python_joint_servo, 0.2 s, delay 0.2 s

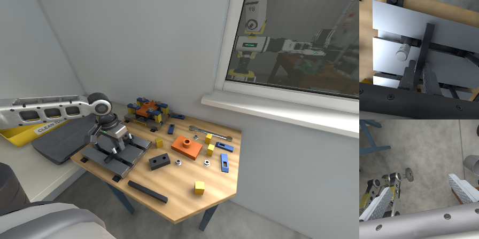R joints 116 101 -94 125 -81 111 -150, 269 -419 206, 0 0 -100, -7 -100 0, 110. L joints 73 94 -87 120 84 -77 -153, 309 413 52, 0 0 -100, -1 100 0, 17. Torso joints 431. Base. Camera 118 37 457, 71 34 -61, 43 -90 0
right.servo_j([2.032, 1.756, -1.633, 2.174, -1.410, 1.935, -2.616])
right.gripper.move(0.110)
left.servo_j([1.283, 1.641, -1.527, 2.096, 1.460, -1.350, -2.667])
left.gripper.move(0.017)
torso.move(0.431)
base.move(0.000, 0.000, 0.000)

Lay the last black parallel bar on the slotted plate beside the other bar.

left.servo_j([1.292, 1.646, -1.513, 2.103, 1.472, -1.370, -2.662])
left.gripper.move(0.023)
